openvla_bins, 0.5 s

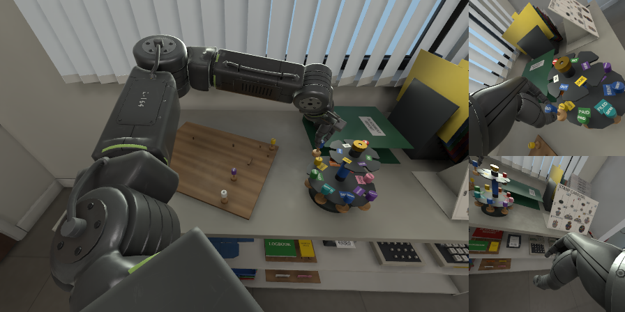R 477 294 200, -22 58 79, 56 -58 59, 26, tips 13 13 104, 13 66 106, 5 37 62, -8 34 56, -18 33 50. L 242 -39 538, 0 71 70, -83 39 -39, 6, tips 13 -26 104, 13 -52 106, 6 -37 56, -8 -35 50, -18 -34 45. Base. Head 49 45. Camera 554, 0 -71 -70

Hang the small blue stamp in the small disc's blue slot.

128 128 128 128 128 128 80 128 128 128 128 128 128 128 128 128 128 128 128 128 128 128 133 129 125 128 128 127 0 128 128 128 128 128 128 128 128 128 128 128 128 128 128 128 128 128 128 128 128
